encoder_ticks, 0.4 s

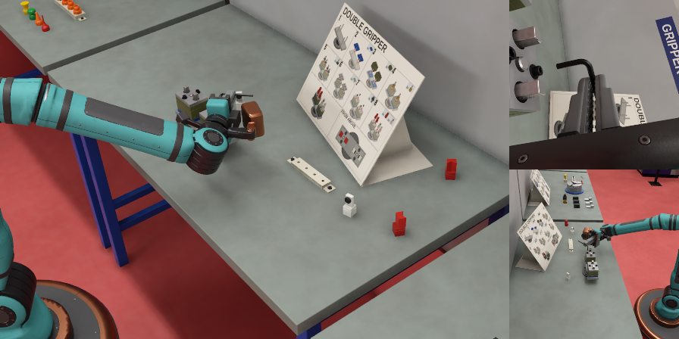R joints 30 1 117 98 75 -29, 712 -127 160, 73 68 0, 0 0 100, 5. Base. Camera -32 -1460 1119, 40 68 -62, 82 -56 -8
2387,2056,3375,3165,2900,1723,5,0,0,2048

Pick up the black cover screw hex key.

2387,2060,3384,3164,2900,1710,0,0,0,2048
